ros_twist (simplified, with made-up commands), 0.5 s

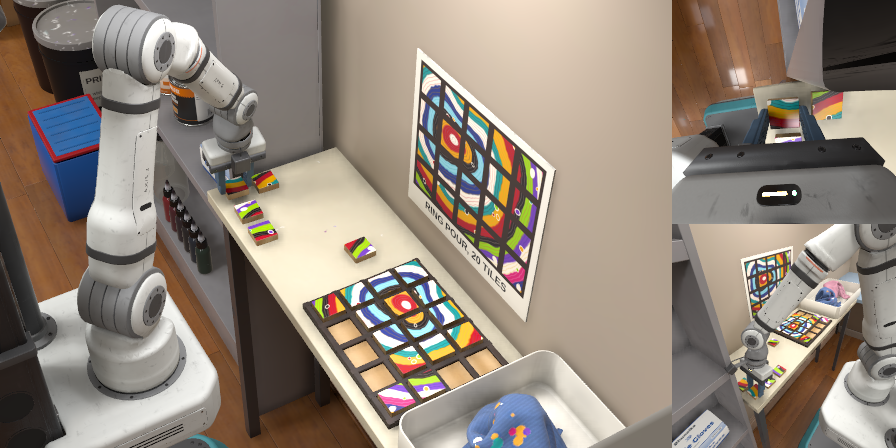R 381 280 832, 1 17 -99, 100 -8 0, 43. Camera -172 -1079 2057, 37 64 -68, 87 -50 0

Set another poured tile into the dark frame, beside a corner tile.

twist: {linear: {x: 0.000, y: -0.151, z: 0.062}, angular: {x: -0.01, y: 0.01, z: -0.54}}
gripper: {position: 0.035}
